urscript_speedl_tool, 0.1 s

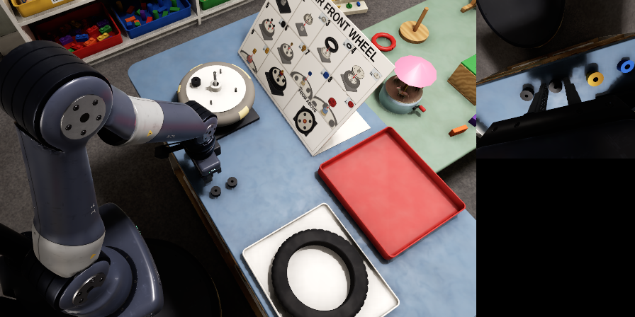R -84 825 404, -1 100 0, -51 0 86, 34. Base. Camera 843, 0 88 47, 100 0 0

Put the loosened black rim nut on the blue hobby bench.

speedl(in_tool([-0.004, 0.006, 0.005, 0.00, 0.00, 0.00]), a=5)
rq_move(165)
set_base([0.000, 0.000, 0.00])
